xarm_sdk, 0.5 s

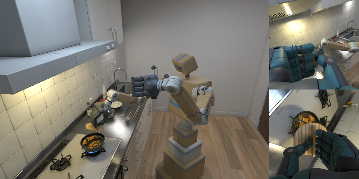R 853 -166 234, 64 1 -77, 77 -3 63, 7, tips 0 -17 178, 43 15 182, 14 15 182, -14 15 182, -43 15 182. L 660 161 604, 35 -91 -21, -92 -29 -25, 0, tips 0 -1 180, 43 -9 145, 14 -9 145, -14 -9 145, -43 -9 145. Camera 1135 995 971, -46 -81 -37, -86 51 -6
right.set_servo_cartesian([853.4, -166.1, 234.0, 140.6, -1.6, 88.7])
right.set_gripper_position(36)
right.move_thumb(0.0, -17.0, 178.0)
right.move_index(42.7, 15.5, 182.4)
right.move_middle(14.2, 15.5, 182.4)
right.move_ring(-14.2, 15.5, 182.4)
right.move_little(-42.7, 15.5, 182.4)
left.set_servo_cartesian([660.1, 161.3, 604.4, -130.1, -70.8, -120.7])
left.set_gripper_position(0)
left.move_thumb(0.0, -0.5, 180.2)
left.move_index(42.7, -9.2, 145.2)
left.move_middle(14.2, -9.2, 145.2)
left.move_ring(-14.2, -9.2, 145.2)
left.move_little(-42.7, -9.2, 145.2)

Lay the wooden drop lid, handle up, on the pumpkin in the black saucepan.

right.set_servo_cartesian([853.8, -165.9, 234.6, 140.5, -1.6, 88.7])
right.set_gripper_position(0)
right.move_thumb(0.0, -3.6, 172.7)
right.move_index(42.7, 8.0, 179.6)
right.move_middle(14.2, 8.0, 179.6)
right.move_ring(-14.2, 8.0, 179.6)
right.move_little(-42.7, 8.0, 179.6)
left.set_servo_cartesian([660.1, 161.0, 569.5, -130.2, -70.7, -120.6])
left.move_thumb(0.0, -0.6, 180.1)
left.move_index(42.7, -8.9, 144.7)
left.move_middle(14.2, -9.1, 145.2)
left.move_ring(-14.2, -9.1, 145.2)
left.move_little(-42.7, -8.9, 144.7)
